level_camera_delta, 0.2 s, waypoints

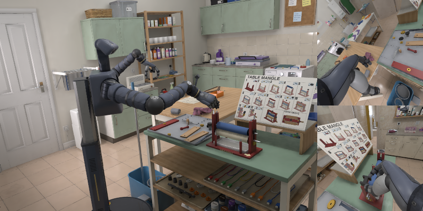R 308 441 1524, 44 76 48, 73 0 -68, 14, tips 14 27 124, 15 66 125, 7 45 62, -10 42 56, -22 42 51. L -81 313 2080, 0 100 1, -98 0 -20, 75, tips 15 -2 125, 24 -92 125, 6 -92 126, -10 -40 66, -21 -40 59. Base. Camera 701, -2 26 97, 100 8 0

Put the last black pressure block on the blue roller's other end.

R496524505501508498486t501518495i503482494r500499500l500500500 L500500500499500499499t500500500i500500500m500500500r500501501l500500499 B500500500
